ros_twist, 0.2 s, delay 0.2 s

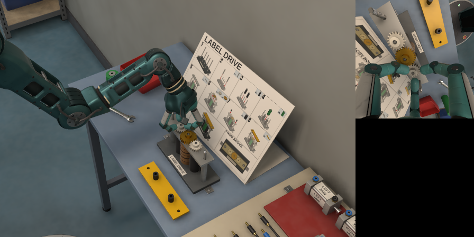R 533 -116 156, 0 0 -100, -53 85 0, 26, tips 0 -21 136, 18 10 137, -18 10 136. Base. Camera -37 -922 1263, 39 56 -74, 82 -57 1

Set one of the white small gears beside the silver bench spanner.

twist: {linear: {x: 0.004, y: 0.006, z: -0.056}, angular: {x: 0.02, y: 0.00, z: 0.00}}
gripper: {position: 0.026}
thumb: {thumb_x: 0.000, thumb_y: 0.000, thumb_z: 0.000}
index: {index_x: 0.000, index_y: 0.000, index_z: 0.000}
middle: {middle_x: 0.000, middle_y: 0.000, middle_z: 0.000}
cmd_vel: {linear: {x: 0.000, y: 0.000}, angular: {z: 0.00}}
